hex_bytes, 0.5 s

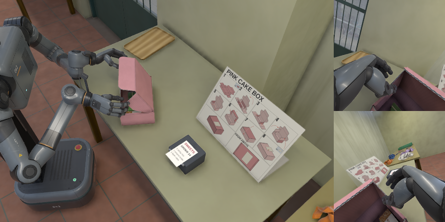R -189 930 812, 76 45 46, 56 -12 -82, 31, tips 17 23 124, 26 70 125, 6 70 125, -15 70 121. L -213 930 1064, 84 45 -29, -38 12 -92, 30, tips 17 -24 123, 26 -71 124, 6 -70 124, -15 -70 121. Base. Camera 1107, 0 77 63, 100 0 0

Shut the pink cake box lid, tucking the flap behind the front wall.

8458607E789B7607C68E28007A180180A8657FF80086B8037F886680081376B7DD76D7A187389C7FF8738008107A07FF8007938007EF783800800800800
